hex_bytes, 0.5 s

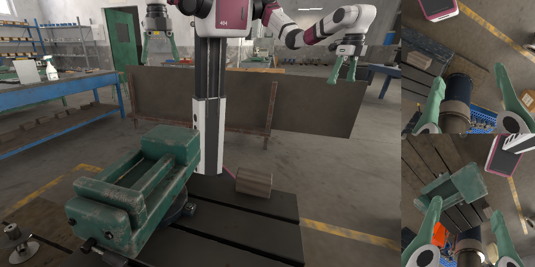R -136 45 717, 1 100 -1, 90 0 43, 100. L 534 122 760, 0 100 0, 90 0 43, 100. Camera 1179, 0 41 91, 100 0 0

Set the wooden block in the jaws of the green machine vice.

6916EC8AE779677832000800800800800800800000
